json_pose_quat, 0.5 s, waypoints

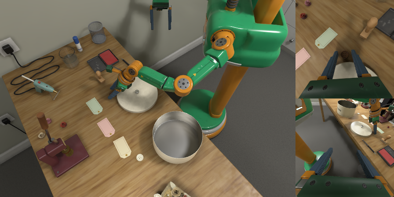R 347 -61 126, -14 80 -58, 97 24 10, 80. L 542 305 20, 58 5 -82, 7 -100 -1, 44. Camera 256 797 838, 11 -51 -86, -99 -16 -3
{"right": {"position": [0.347, -0.061, 0.126], "rotation": [0.331, -0.531, -0.714, -0.314], "gripper": 0.080}, "left": {"position": [0.542, 0.305, 0.020], "rotation": [0.018, -0.952, -0.033, -0.303], "gripper": 0.044}}

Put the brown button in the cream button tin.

{"right": {"position": [0.346, -0.061, 0.126]}, "left": {"position": [0.541, 0.305, 0.013]}}
